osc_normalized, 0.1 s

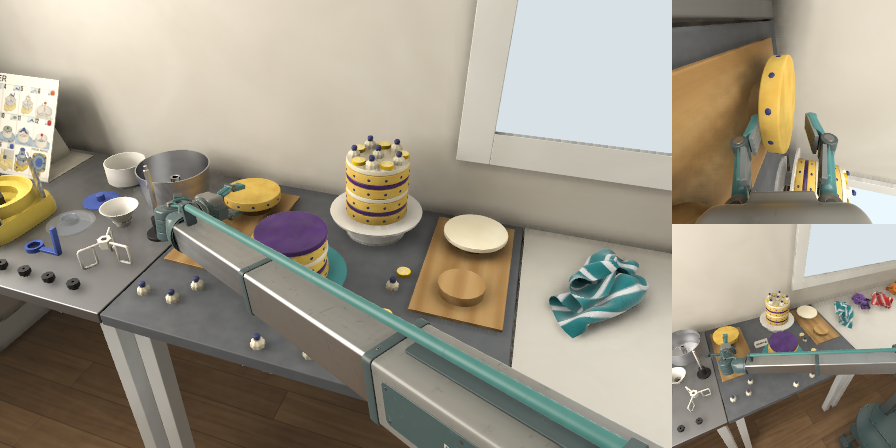R 874 -743 840, -17 -96 -24, -4 -24 97, 54. Base. Camera 240 240 1523, 29 -78 -56, -94 -34 -1

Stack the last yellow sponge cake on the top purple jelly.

[0.001, 0.001, 0.006, 0.000, 0.000, 0.000, -0.12, 0.000, 0.000, 0.000]
